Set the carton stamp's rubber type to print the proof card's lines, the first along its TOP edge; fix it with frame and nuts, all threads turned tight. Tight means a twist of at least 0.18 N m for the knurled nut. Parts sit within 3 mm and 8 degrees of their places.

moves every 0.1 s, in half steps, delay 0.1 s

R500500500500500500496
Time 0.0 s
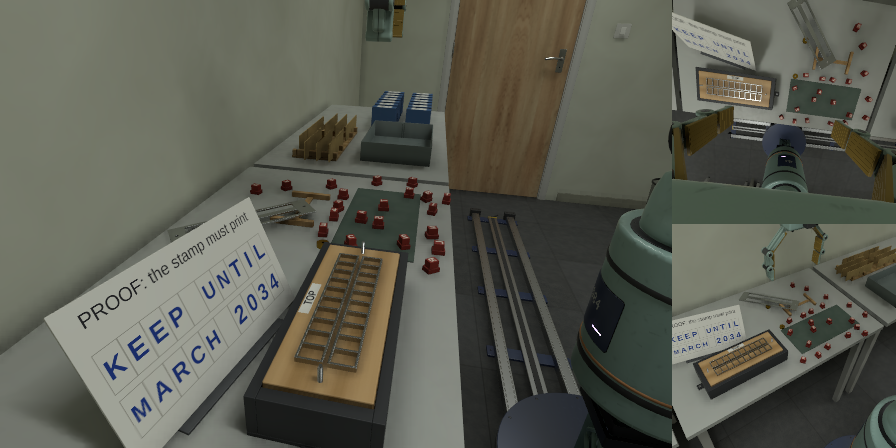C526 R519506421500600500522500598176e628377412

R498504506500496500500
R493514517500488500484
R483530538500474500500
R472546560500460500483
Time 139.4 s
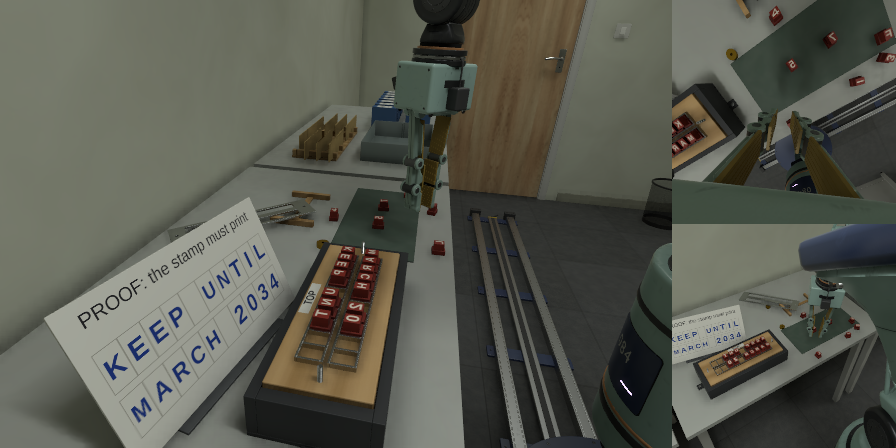C526 R544575440498600497577503564027e595388410

R553512622508464497500
R550512620508466497500
R550512614506468496500
R540520591506474496500
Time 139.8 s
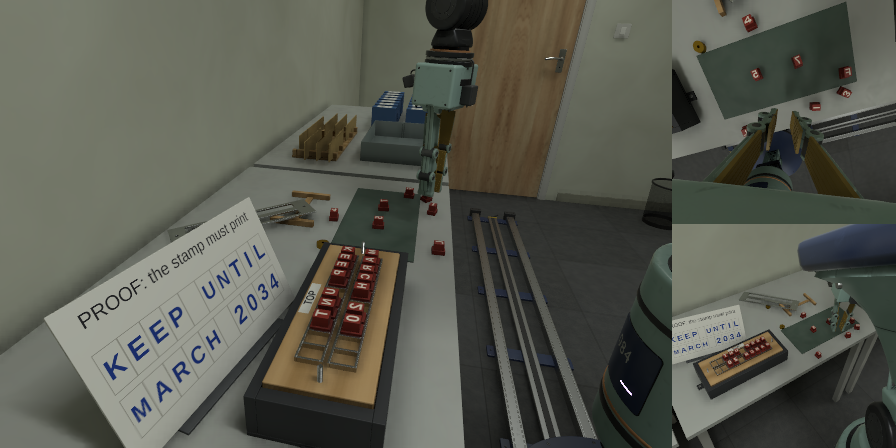C526 R554578465498600498558503581027e599391425

R528536565508482497500
R516540536508490497500
R507534516
R502522501
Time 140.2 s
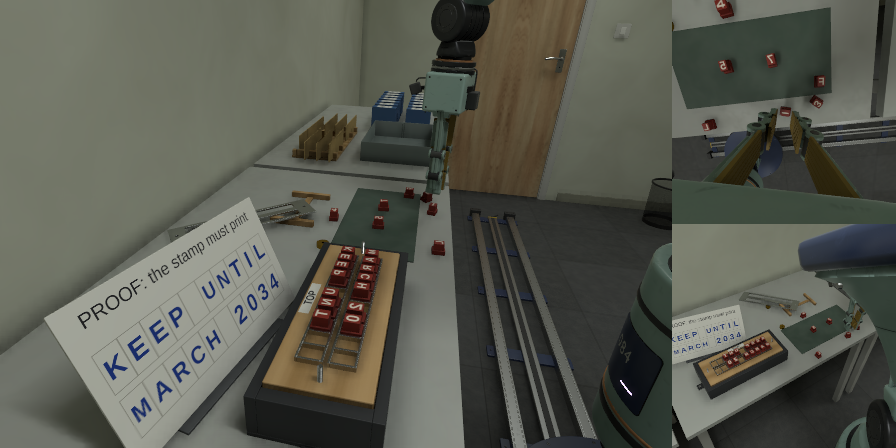C526 R561584480499600498545502589027e599396437

R499514497
R500508500
hold
hold
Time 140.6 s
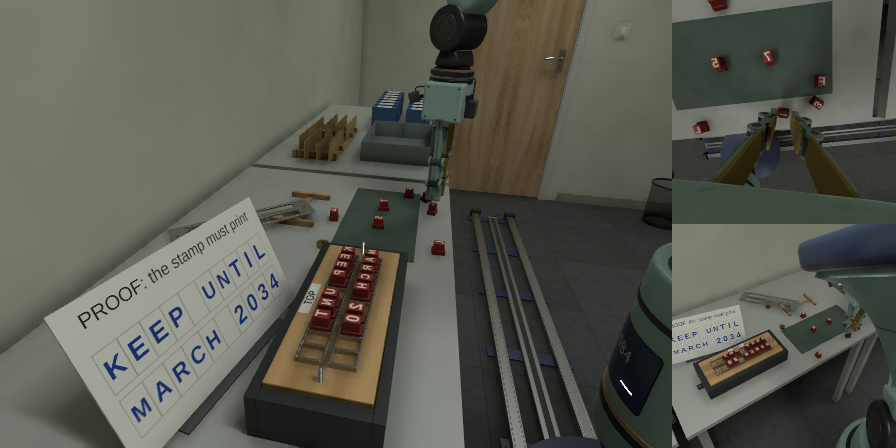C526 R561587480500600500545500589027e596398439

hold
R499514497
R500530494
R501534496
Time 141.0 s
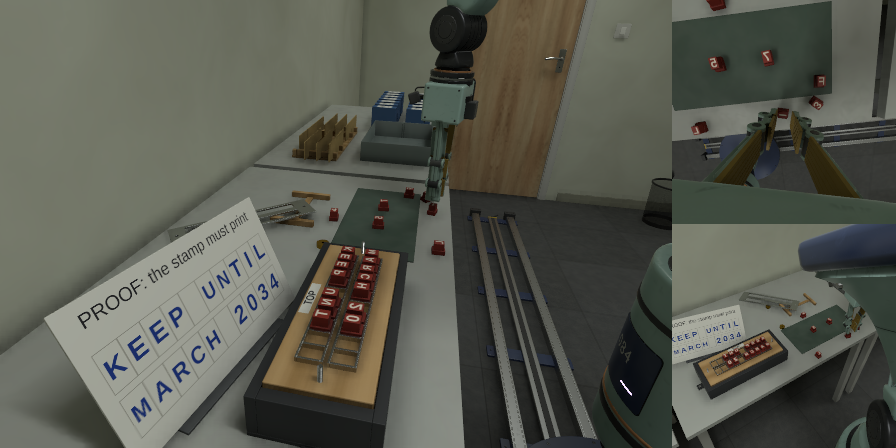C526 R561588480500600500545500589027e596398439

R503526499
R501514498
hold
hold
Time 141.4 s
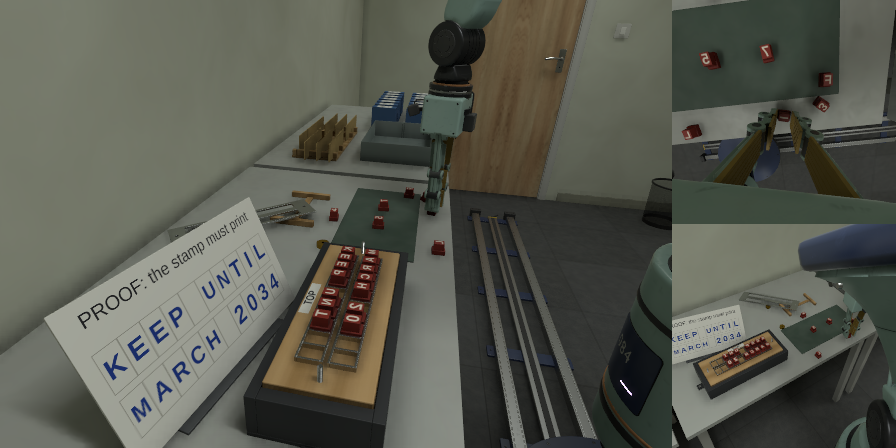C526 R561594480500600500545500589027e592401443

R500500500500500500485
hold
hold
hold
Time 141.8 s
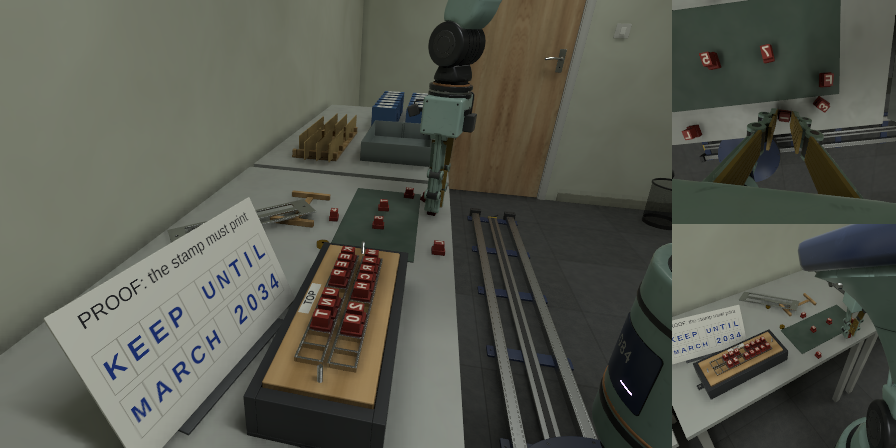C526 R561594480500600500545500589023e592401443

hold
hold
hold
R500500500500500500490
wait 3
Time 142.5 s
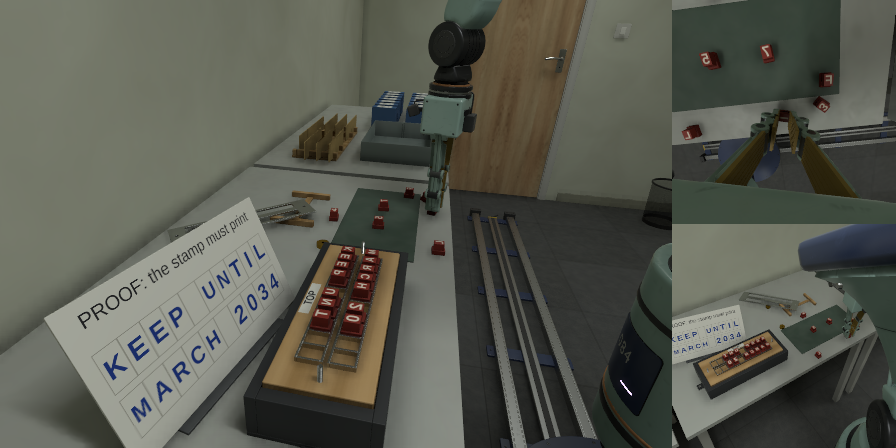C526 R561594480500600500545500589018e592401443

hold
hold
R500484500
R499466497500502500500
R488448476500508500500
